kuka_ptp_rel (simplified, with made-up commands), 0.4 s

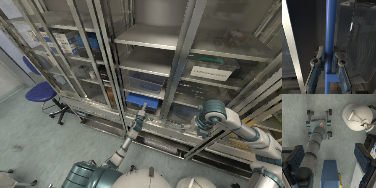R joints 89 45 -58 126 -71 115 -95, 339 -180 1315, 0 1 -100, 0 -100 -1, 96. L joints 7 3 -17 104 -34 -25 -53, 605 135 1113, 100 -5 -1, -1 0 -100, 13. Torso joints 550. Base. Head 16 47. Camera 63 20 1853, 65 19 -73, 27 -96 0

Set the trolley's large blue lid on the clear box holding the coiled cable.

R: PTP_REL {A1 0.04, A2 0.04, A3 0.04, A4 0.15, A5 0.10, A6 -0.02, A7 0.13}
L: PTP_REL {A1 3.81, A2 -0.54, A3 0.98, A4 -5.87, A5 -0.10, A6 2.31, A7 0.88}
L: GRIP(0.0)
